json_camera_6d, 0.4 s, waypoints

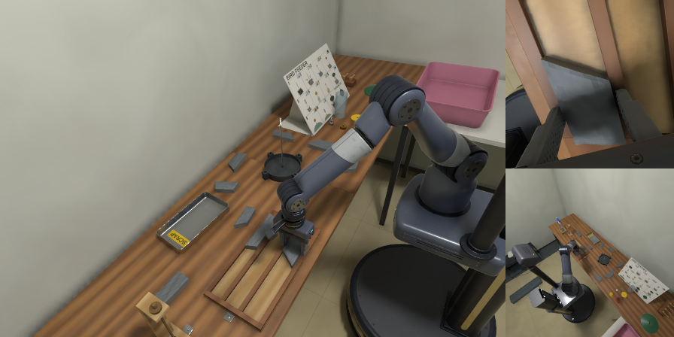R 126 239 989, 10 76 65, -83 -30 47, 57. Base. Camera 866, -10 -76 -64
{"arm": {"position": [0.126, 0.239, 0.989], "rotation": [-0.548, 0.584, -0.599, -0.831, -0.298, 0.470], "gripper": 0.057}, "base": [0.000, 0.000, 0.000]}

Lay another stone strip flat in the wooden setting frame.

{"arm": {"position": [0.125, 0.228, 0.981], "rotation": [-0.548, 0.584, -0.599, -0.831, -0.297, 0.470], "gripper": 0.057}, "base": [0.000, 0.000, 0.000]}
